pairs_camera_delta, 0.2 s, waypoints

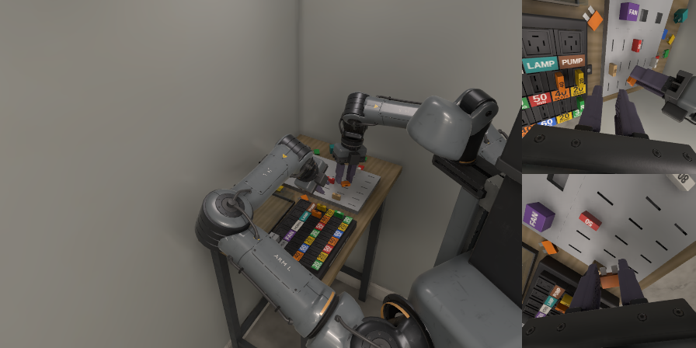R 276 15 1311, -7 85 52, 97 -5 23, 28. L 186 36 1202, 45 34 83, 50 -86 9, 22. Base. Camera 948, -7 -77 -64

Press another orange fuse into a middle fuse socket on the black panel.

R: position x=-3 y=-3 z=-22 rotation rx=-11.8 ry=+15.5 rz=+16.4 grip=-4 | L: position x=+35 y=-23 z=+6 rotation rx=+10.2 ry=+5.6 rz=-5.5 | base forward=+0 left=+0 turn_left=+0.0
